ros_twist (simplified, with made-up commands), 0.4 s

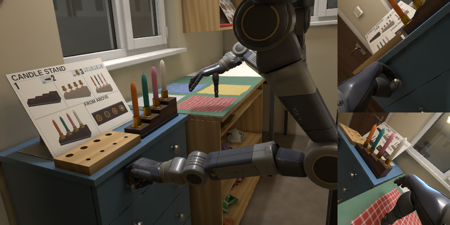R 437 -330 841, 27 14 -95, 84 45 31, 96, tips 15 -12 123, 21 106 124, 4 106 125, -13 107 122, -28 104 102. L 454 192 669, 58 0 -82, -82 -1 -58, 11, tips 15 -44 123, 23 -69 125, 7 -70 125, -10 -41 58, -21 -41 52. Base. Camera -28 791 1121, 48 -83 -29, -87 -48 -8

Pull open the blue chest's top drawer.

right_twist: {linear: {x: 0.001, y: 0.000, z: -0.001}, angular: {x: 0.00, y: 0.00, z: 0.00}}
right_gripper: {position: 0.096}
right_thumb: {thumb_x: 0.000, thumb_y: 0.000, thumb_z: 0.000}
right_index: {index_x: 0.000, index_y: 0.000, index_z: 0.000}
right_middle: {middle_x: 0.000, middle_y: 0.000, middle_z: 0.000}
right_ring: {ring_x: 0.000, ring_y: 0.000, ring_z: 0.000}
right_little: {little_x: 0.000, little_y: 0.000, little_z: 0.000}
left_twist: {linear: {x: -0.054, y: 0.000, z: 0.000}, angular: {x: 0.00, y: 0.00, z: 0.00}}
left_gripper: {position: 0.000}
left_thumb: {thumb_x: -0.001, thumb_y: 0.005, thumb_z: 0.002}
left_index: {index_x: 0.001, index_y: 0.003, index_z: -0.001}
left_middle: {middle_x: -0.001, middle_y: 0.005, middle_z: -0.002}
left_ring: {ring_x: 0.000, ring_y: -0.002, ring_z: -0.002}
left_little: {little_x: 0.000, little_y: -0.001, little_z: -0.002}
cmd_vel: {linear: {x: 0.001, y: 0.000}, angular: {z: -0.002}}
